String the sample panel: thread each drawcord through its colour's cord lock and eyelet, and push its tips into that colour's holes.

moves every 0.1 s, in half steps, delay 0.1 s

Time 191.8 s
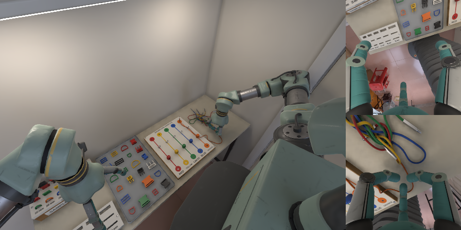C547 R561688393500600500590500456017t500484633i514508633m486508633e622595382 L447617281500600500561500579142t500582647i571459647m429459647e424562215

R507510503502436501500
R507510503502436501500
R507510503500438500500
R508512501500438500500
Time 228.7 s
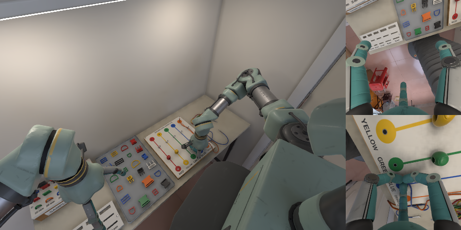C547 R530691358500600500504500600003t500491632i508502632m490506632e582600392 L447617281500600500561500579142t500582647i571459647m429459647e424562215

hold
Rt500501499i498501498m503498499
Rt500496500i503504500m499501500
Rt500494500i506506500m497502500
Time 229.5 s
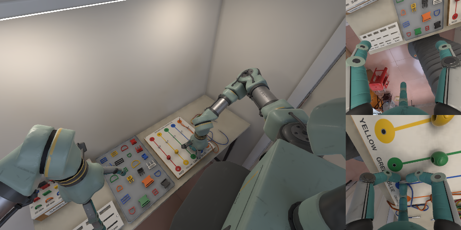C547 R530691359500600500504500600014t500484633i513508633m488507631e582600392 L447617281500600500561500579142t500582647i571459647m429459647e424562215

R503464499500510500500t500501500m496503503
R507464499500530500500i499499500m499501502
R512478497500550500500m501499500e512494499
R513490495500564500500
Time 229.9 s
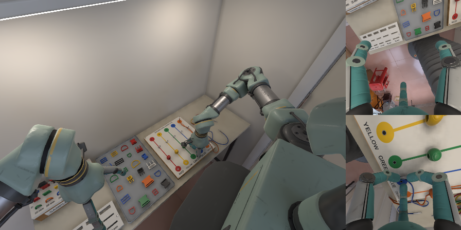C547 R530686359500600500511500599018t500484633i515508633m484509634e584598393 L447617281500600500561500579142t500582647i571459647m429459647e424562215

R514494498500570500500
R514496498500572500500
R515496496501570498500
R515496496501570498500
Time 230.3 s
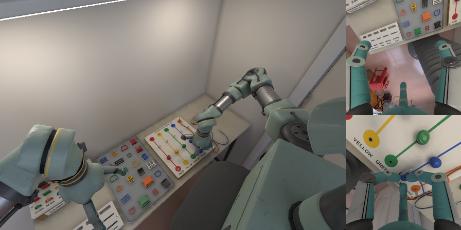C547 R532685358500600500550501586016t500484633i514508633m486508633e588599392 L447617281500600500561500579142t500582647i571459647m429459647e424562215

R512494497500568500500
R512496497502560501500
R510496498502548501500
R508498497500528500500
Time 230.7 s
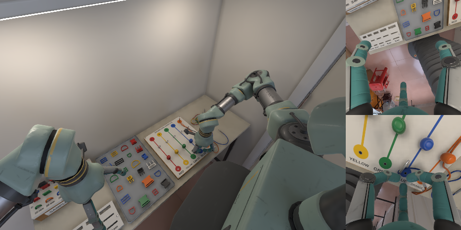C547 R534685358500600500582500558016t500484633i514508633m486508633e591601391 L447617281500600500561500579142t500582647i571459647m429459647e424562215

R503496499500512500500
hold
hold
R499498497500500500500
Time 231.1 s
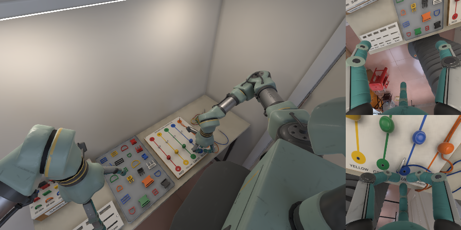C547 R535685358500600500588500547016t500484633i514508633m486508633e593602391 L447617281500600500561500579142t500582647i571459647m429459647e424562215

hold
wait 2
R494506499500486500500
R486516502500472500500
R480522504500464500500
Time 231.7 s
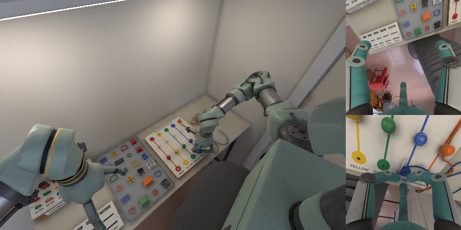C547 R535686358500600500586500551016t500484633i514508633m486508633e592602391 L447617281500600500561500579142t500582647i571459647m429459647e424562215

R483522503500470500500
R489520500500480500500
R496516498
R501510498
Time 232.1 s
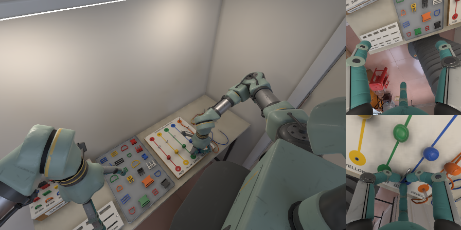C547 R532690359500600500576500565016t500484633i514508633m486508633e588604391 L447617281500600500561500579142t500582647i571459647m429459647e424562215

hold
Ri501500501
hold
hold
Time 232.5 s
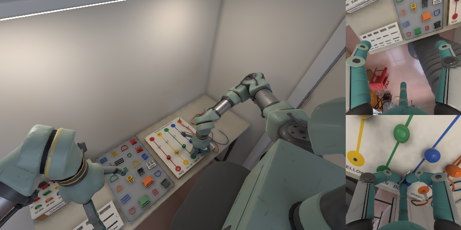C547 R532691359500600500576500565016t500484633i513508631m486508633e587604391 L447617281500600500561500579142t500582647i571459647m429459647e424562215

R501502498i502500503
R501504498
hold
R502504496
Rm501500500
Rt500499500i503501504
hold
Rt500502500m502499500
Rt500505500i502501502m504497500
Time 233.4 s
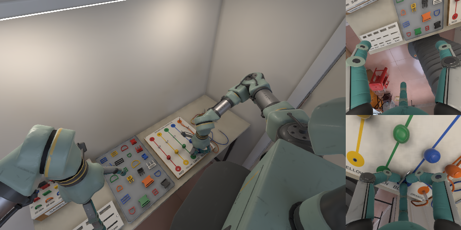C547 R531691359500600500576500565015t500484633i513508631m486508633e587604391 L447617281500600500561500579142t500582647i571459647m429459647e424562215

Rm504497500
Rt500505500m504497500
Rt500501499i500499501m502499499
Rt500503498i496497499m504497497
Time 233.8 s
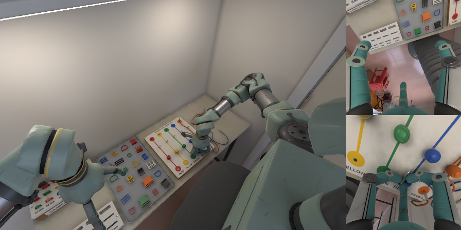C547 R531691359500600500576500565011t500488633i513508631m489506633e587604391 L447617281500600500561500579142t500582647i571459647m429459647e424562215

Rt500503497m505497496
hold
hold
R503500499
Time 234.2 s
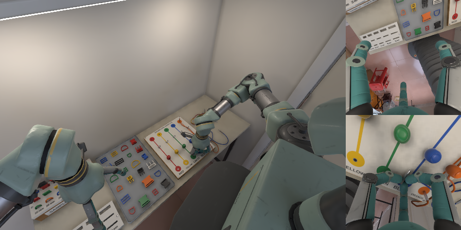C547 R531691359500600500576500565008t500488632i510507630m491507632e587604391 L447617281500600500561500579142t500582647i571459647m429459647e424562215

R503498499
R503492499
R501488498
R498480504500514500500
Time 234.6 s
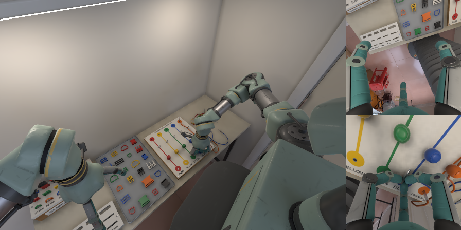C547 R532691359500600500576500565007t500488632i510507630m491507632e587604391 L447617281500600500561500579142t500582647i571459647m429459647e424562215

R494474508500532500500
R490478517500546500500
R488488523502550501500
R489500526502538501500
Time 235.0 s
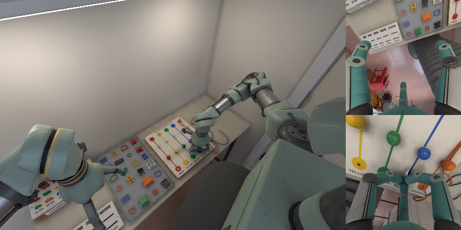C547 R531687361500600500585500553007t500488632i510507630m492507631e588603391 L447617281500600500561500579142t500582647i571459647m429459647e424562215

R491506525
R494506517500506500500
hold
hold
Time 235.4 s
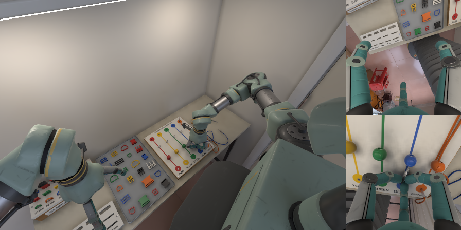C547 R529688365500600500593500538006t500488632i510507631m493506631e589604391 L447617281500600500561500579142t500582647i571459647m429459647e424562215

hold
hold
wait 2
R497498497500506500500
R494498495500512500500e486498502
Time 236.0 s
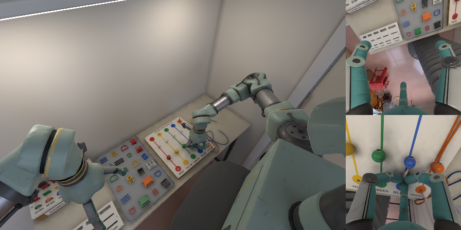C547 R528689366500600500593500538006t500488632i510507631m493506631e589604391 L447617281500600500561500579142t500582647i571459647m429459647e424562215

R492498499
R495498502
R496498505
R498498505
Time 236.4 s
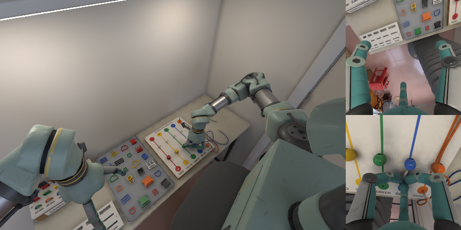C547 R527689366500600500594500533006t500488632i510507631m493506631e587604391 L447617281500600500561500579142t500582647i571459647m429459647e424562215

R499498508
R500498511
R500498511
hold
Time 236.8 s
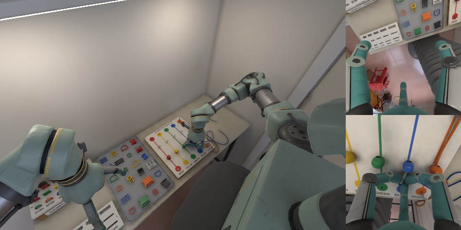C547 R527689367500600500594500533006t500488632i509507630m493506630e587603392 L447617281500600500561500579142t500582647i571459647m429459647e424562215

R498498504
R497498503
R497498503
R496498505
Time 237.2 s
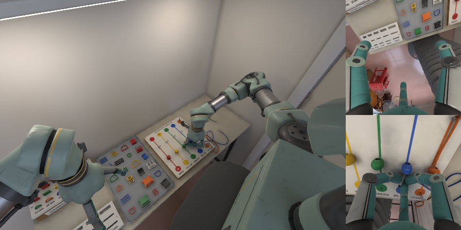C547 R526689368500600500594500533006t500489632i509508630m493506630e587603392 L447617281500600500561500579142t500582647i571459647m429459647e424562215

hold
hold
hold
Rt500503499
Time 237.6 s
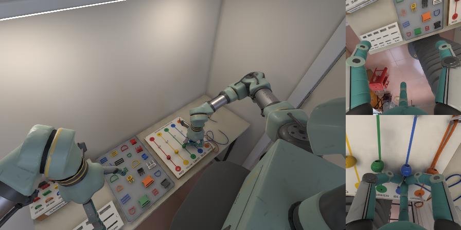C547 R526689369500600500595500533006t500489632i509508631m494506630e587603392 L447617281500600500561500579142t500582647i571459647m429459647e424562215

Rt500502499m499498500
Rt500499500i502498501m496500501
Rt500497501i504499502m494502503
Rt500497500m494502502
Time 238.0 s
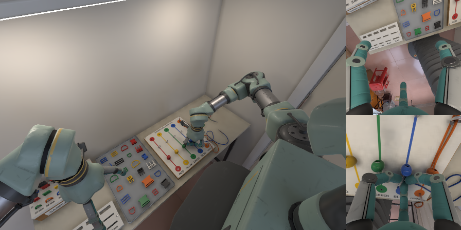C547 R526689369500600500594500533008t500487632i509508631m492506631e587603392 L447617281500600500561500579142t500582647i571459647m429459647e424562215

Rt500497501i505499502
R502498496t500498500
R506496487500488500500t500499500i504499501
R512496477500474500500t500501500
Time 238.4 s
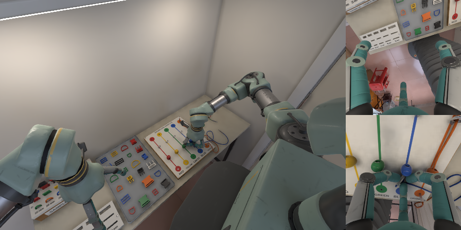C547 R526689369500600500594500533015t500484633i512508632m487508632e587603392 L447617281500600500561500579142t500582647i571459647m429459647e424562215

R517496477500464500500t500501500
R521498483500460500500i500501500
R522498495500460500500i499501500
R523502504500464500500i498501500
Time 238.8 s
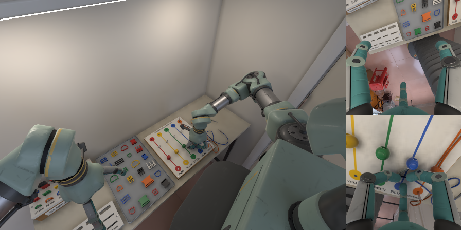C547 R529689366500600500585500553016t500485633i515507633m487508632e588603392 L447617281500600500561500579142t500582647i571459647m429459647e424562215

R516506507500476500500
R508510506500488500500
R499508508
R491502516
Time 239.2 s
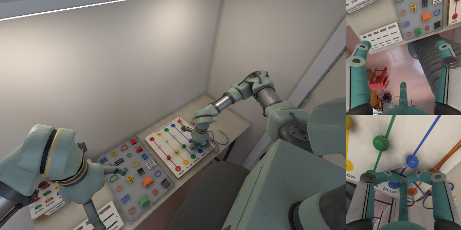C547 R531690367500600500577500564015t500485633i513508633m487508632e591602391 L447617281500600500561500579142t500582647i571459647m429459647e424562215

R486498522
R484496526
R487496525
R488494521
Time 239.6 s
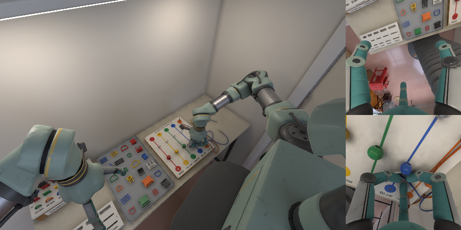C547 R529690371500600500577500564015t500485632i513508633m487508632e590602392 L447617281500600500561500579142t500582647i571459647m429459647e424562215

R494486513
R498476505t500499500
R491466505502498501500
R485462509500494500500
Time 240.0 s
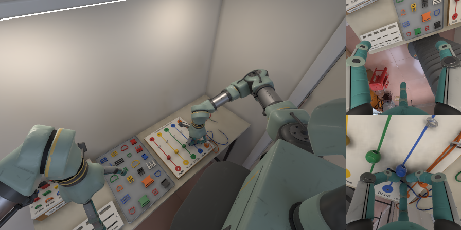C547 R528688373500600500576500564015t500484633i513508633m487508632e589601392 L447617281500600500561500579142t500582647i571459647m429459647e424562215

R477472512500490500500
R476482515500490500500t500501500
R482492510500492500500
R491496505
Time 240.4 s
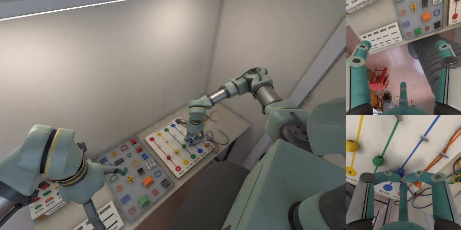C547 R524684376500600500573500569015t500484633i513508633m487508632e587598392 L447617281500600500561500579142t500582647i571459647m429459647e424562215

hold
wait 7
R503498497
hold
hold
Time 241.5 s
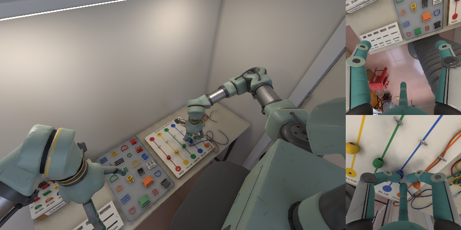C547 R523684376500600500572500569015t500485633i513508633m487508632e587598392 L447617281500600500561500579142t500582647i571459647m429459647e424562215

hold
R508496486500512500500t500498500i501500500m499500500
R514494473500526500500
R522494462500536500500t500499500
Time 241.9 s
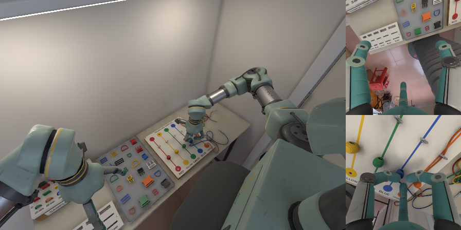C547 R524684375500600500575500567016t500484633i513508633m486508632e587598392 L447617281500600500561500579142t500582647i571459647m429459647e424562215

R525496459500538500500
R528500458500530500500
R526502461500520500500
R519502473
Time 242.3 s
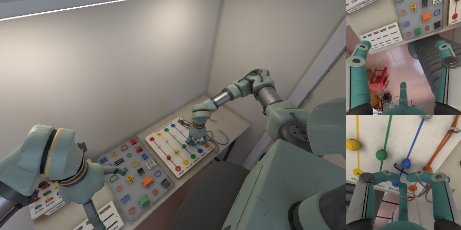C547 R529684368500600500587500549017t500484633i514508633m486508633e590600392 L447617281500600500561500579142t500582647i571459647m429459647e424562215

R510500487
hold
hold
hold
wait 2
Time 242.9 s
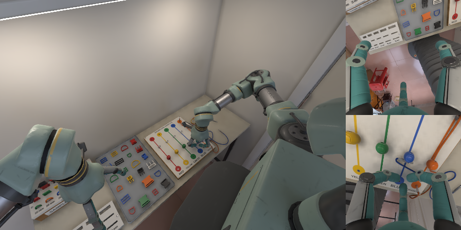C547 R530684366500600500588500547017t500484633i514508633m486508633e591601391 L447617281500600500561500579142t500582647i571459647m429459647e424562215

R503498503502480501500
R504498511502458501500e495484502
R505498513500442500500
R506496516500438500500
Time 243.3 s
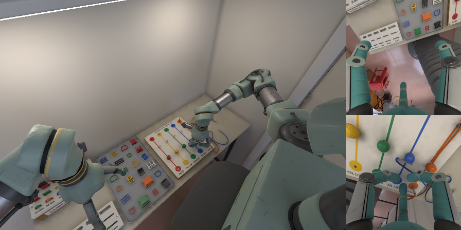C547 R531684367500600500580500560017t500484633i514508633m486508633e591600392 L447617281500600500561500579142t500582647i571459647m429459647e424562215

R507498514500438500500
R507498514500440500500
R504506511500454500500
R504514506500468500500
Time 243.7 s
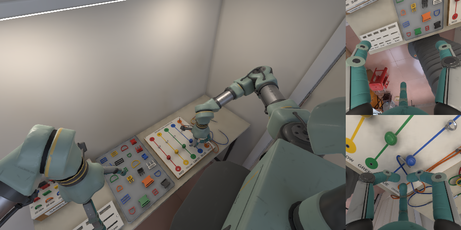C547 R532684370500600500551500586017t500484633i514508633m486508633e592597392 L447617281500600500561500579142t500582647i571459647m429459647e424562215

R502520501
R501522498
R501524498
R501524498
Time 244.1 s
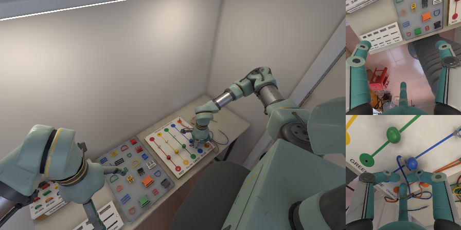C547 R532688371500600500542500591017t500484633i514508633m486508633e592598392 L447617281500600500561500579142t500582647i571459647m429459647e424562215

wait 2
R501500498
Ri501500500
Rm500501500
Rt500504500i497498500m503498500
Rt500505500m504498500
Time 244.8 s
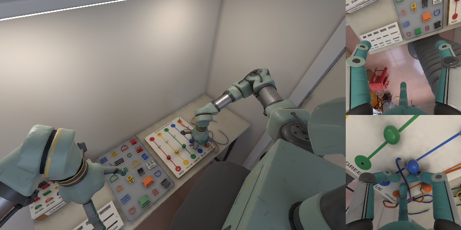C547 R532691371500600500543500590016t500484632i514508632m486508632e591599392 L447617281500600500561500579142t500582647i571459647m429459647e424562215

Ri496498500
Rt500504500i496498500m504498500
Rt500504501i496498501m504498501
Rt500504501i496498501
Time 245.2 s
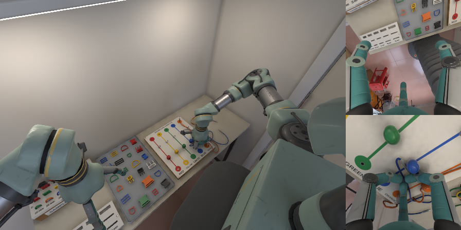C547 R532691371500600500543500590007t500489632i510506632m490506632e591599392 L447617281500600500561500579142t500582647i571459647m429459647e424562215

Rt500504501i496498501m504498501
Rt500505500i496497500m504497500
Rt500505500i495497500m505497500
R503502499t500501499i499499499m505497499
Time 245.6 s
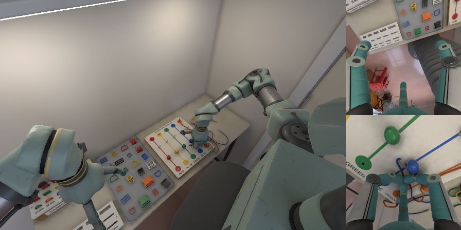C547 R532691371500600500543500590000t500493634i507505634m493504634e591599392 L447617281500600500561500579142t500582647i571459647m429459647e424562215

Rt500504497i496497497m504497497
Rt500506495i493495494m507496494
hold
hold
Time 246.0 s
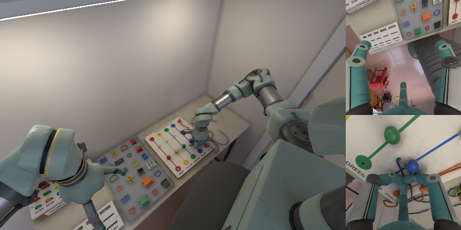C547 R532691371500600500543500590000t500493634i507505634m494504634e591599392 L447617281500600500561500579142t500582647i571459647m429459647e424562215

hold
R503500499
R503496499
R503492499
R502484496
R502472490
R505460480502502501500
R504452477502516501500
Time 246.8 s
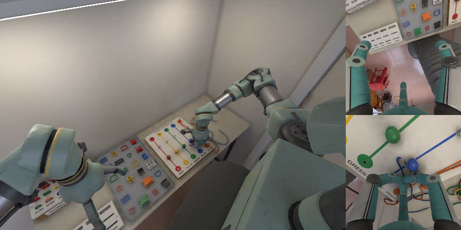C547 R532689370500600500543500590000t500493634i507505634m494504634e592598392 L447617281500600500561500579142t500582647i571459647m429459647e424562215

R501450478501536498500
R497450483501564498500
R492452488500586500500
R489452491500600500500
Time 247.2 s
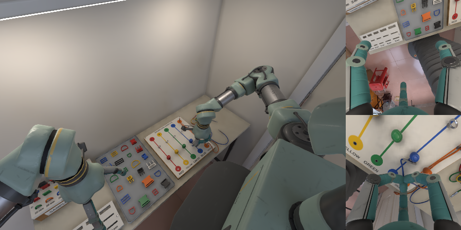C547 R532680367500600500560500580000t500493634i507505634m494504634e593596392 L447617281500600500561500579142t500582647i571459647m429459647e424562215

R489454491500604500500e495496502
R489456491498606499500e490494502
R488456492500606500500
R487462494500606500500
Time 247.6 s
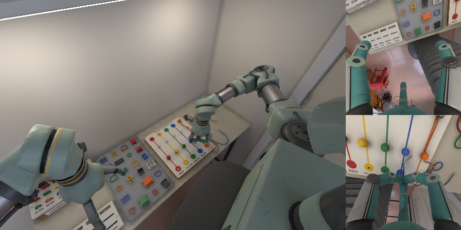C547 R530672366500600500596500529000t500493634i507504634m494504634e593595392 L447617281500600500561500579142t500582647i571459647m429459647e424562215

R486468496500604500500
R486476498500598500500
R487480499500586500500
R492488499500556500500
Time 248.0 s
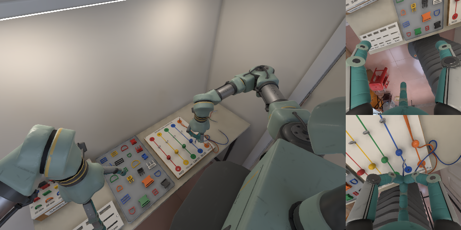C547 R528666365500600500594500465000t500493634i507504634m494504634e592596392 L447617281500600500561500579142t500582647i571459647m429459647e424562215

R496494498
hold
hold
R501496498500500500500
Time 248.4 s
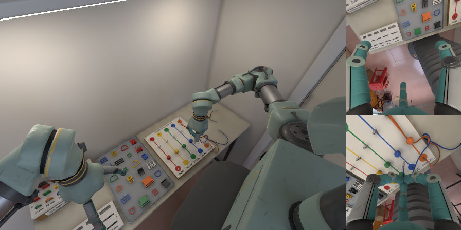C547 R526665365500600500582500443000t500493634i507504634m494504634e591597392 L447617281500600500561500579142t500582647i571459647m429459647e424562215

hold
hold
R501498498
hold
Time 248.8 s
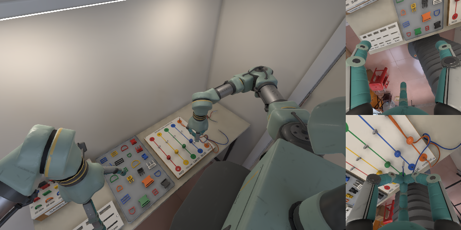C547 R526665365500600500582500443000t500493634i507504634m494504634e591597392 L447617281500600500561500579142t500582647i571459647m429459647e424562215

hold
R500512485
R499524473
R502526466500492500500
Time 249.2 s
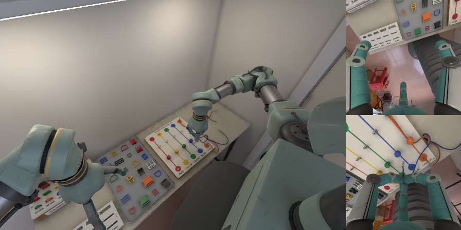C547 R526666365500600500582500443000t500493634i507504634m494504634e590597392 L447617281500600500561500579142t500582647i571459647m429459647e424562215

R507520466502482501500
R511512461502470501500
R514512458500462500500
R517512457500458500500
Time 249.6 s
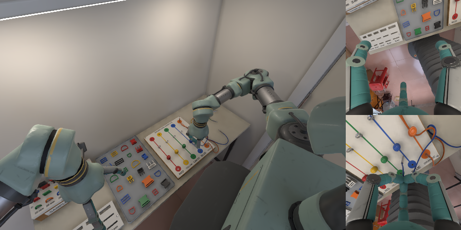C547 R527670359500600500587500451000t500493634i507504634m494504634e588600392 L447617281500600500561500579142t500582647i571459647m429459647e424562215

R517516457500458500500e482504501
R516520459500458500500
R515524463500458500500
R515528467500458500500
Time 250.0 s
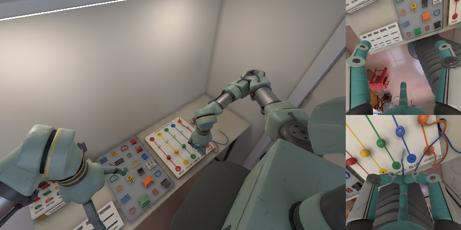C547 R530673351500600500597500475000t500493634i507504634m494504634e585601392 L447617281500600500561500579142t500582647i571459647m429459647e424562215

R513532471500460500500
R511530476500464500500
R508524482500470500500
R507514490500482500500
